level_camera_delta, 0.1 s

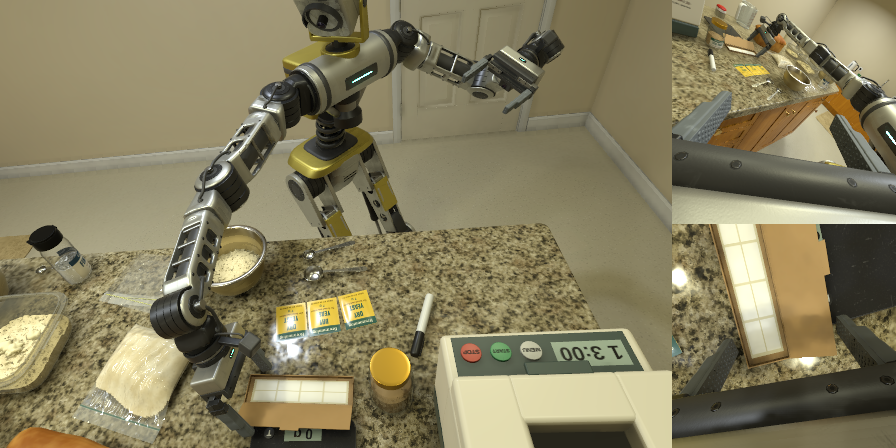R -218 653 275, 33 92 -21, -7 -19 -98, 110. L 287 446 839, -79 15 -59, -61 -34 72, 110. Camera 686, -9 69 71, 99 12 0

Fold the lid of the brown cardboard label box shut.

R502498531514500499500 L500500500
